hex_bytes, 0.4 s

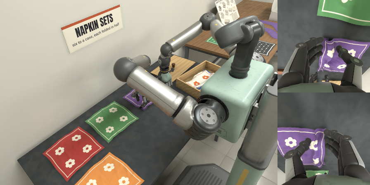R 103 877 1070, 0 100 0, 74 0 -67, 38, tips 0 -46 145, 23 9 147, 0 10 147, -23 9 147. L -45 859 929, 0 100 1, -74 -1 67, 36, tips 0 45 145, 23 -9 147, 0 -9 146, -23 -9 146. Base. Camera 934, -6 64 77, 100 9 0

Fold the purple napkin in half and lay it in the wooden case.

73C5C6677803811884B40800800800800800800800800800800800800880A2A7317FE80177AB4A800800800800800800800800800800800800800800800
